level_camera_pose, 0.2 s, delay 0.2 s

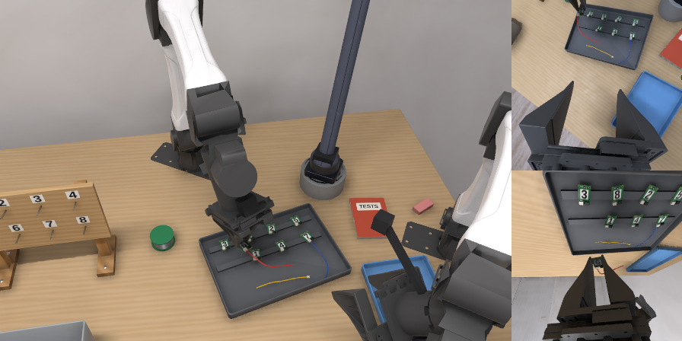R -29 700 514, 27 90 -35, 81 -2 59, 17. L 153 642 381, -49 79 38, 82 26 51, 75. Camera 795, 0 71 70, 100 0 0
R493675379527590465581498559017 L538661345451579538582526551075

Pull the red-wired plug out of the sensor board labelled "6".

R500676375543577453575498566012 L531659351446570547575514564075
